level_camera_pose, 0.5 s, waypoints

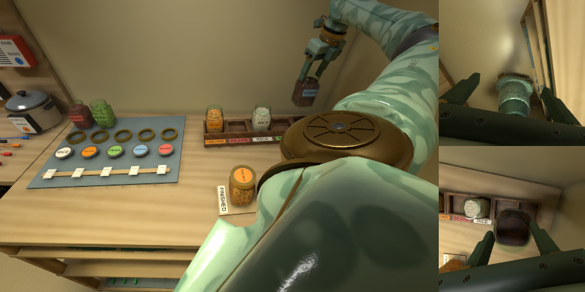R 324 301 664, -8 98 18, 92 0 40, 65. L -527 394 57, 3 100 -2, 51 0 86, 110. Base. Head -59 45. Camera 580, 0 70 71, 100 0 0
R581575416492598518592500540065 L368598264503600498551500586110 B500500500 E500500

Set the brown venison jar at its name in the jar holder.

R581575416492598518592500540054 L368599264502600498551500586110 B462479500
